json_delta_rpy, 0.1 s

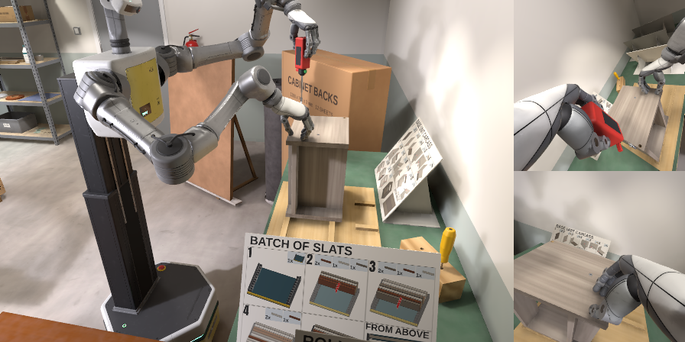R 683 -70 1076, 3 35 -93, 100 -3 3, 24, tips 15 31 134, 24 70 136, 7 71 135, -11 72 131. L 673 168 1288, 3 -1 -100, -82 57 -3, 35, tips 14 -25 133, 28 -75 135, 10 -77 136, -11 -63 129. Base. Camera 807 -1200 1509, -20 87 -45, 98 21 -3

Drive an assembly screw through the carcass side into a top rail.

{"left": {"position": {"x": -3.3, "y": -5.6, "z": -1.9}, "grip": 0.20}}
